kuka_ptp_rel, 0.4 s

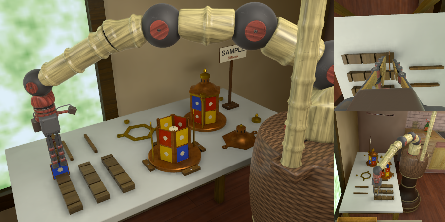R joints -51 62 15 40 -1 62 -38, 546 636 861, 1 -1 -100, 100 -2 1, 21. Torso joints 257. Base. Camera -402 743 1444, 78 -45 -43, -52 -86 -5

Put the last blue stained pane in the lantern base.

PTP_REL {A1 -0.02, A2 0.54, A3 -0.12, A4 -0.35, A5 -0.02, A6 -0.05, A7 0.03}
